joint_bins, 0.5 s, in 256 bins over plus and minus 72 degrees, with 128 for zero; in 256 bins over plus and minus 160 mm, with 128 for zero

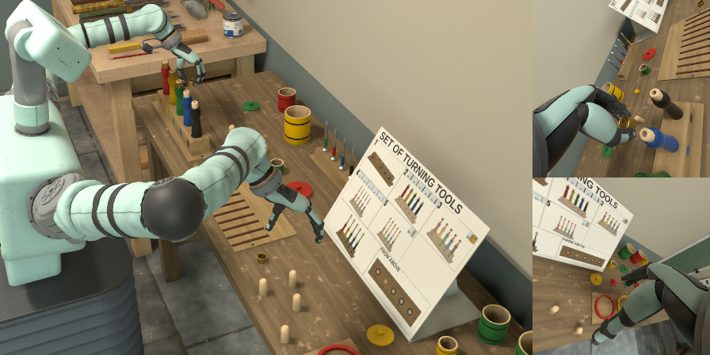R joints 133 88 -120 126 -134 92 -106, 463 -322 265, 0 0 -100, 78 -63 0, 81, tips 13 -10 103, 18 89 104, 3 90 105. L joints 39 86 -23 80 132 -76 -17, 520 472 200, 2 -1 -100, -80 60 -2, 16, tips 12 -23 104, 20 -50 105, 6 -52 105. Torso joints 236. Base. Camera -11 -1263 1146, 33 74 -58, 91 -40 0

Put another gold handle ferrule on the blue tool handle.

128 128 128 128 128 128 128 255 128 128 128 128 128 128 128 128 128 116 131 134 133 130 137 122 2 128 128 128 128 127 128 128 128 128 128 128 128 128
